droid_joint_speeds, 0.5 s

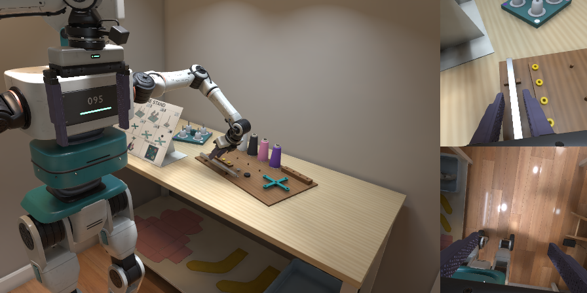R joints 151 28 -122 87 -39 97 -133, 410 -162 458, 0 0 -100, 0 -100 0, 128. L joints 57 95 -92 95 -99 94 -12, 127 610 57, -63 15 -77, 24 97 -1, 34. Torso joints 399. Base. Camera 985 -501 701, -55 74 -39, 78 62 6

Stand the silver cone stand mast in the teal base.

[0.00, 0.00, 0.00, 0.00, 0.00, 0.00, 0.00, 0.00, -0.03, -0.04, -0.02, -0.03, 0.00, -0.05, 0.02, 0.73, 0.000, 0.000, 0.000, 0.000]
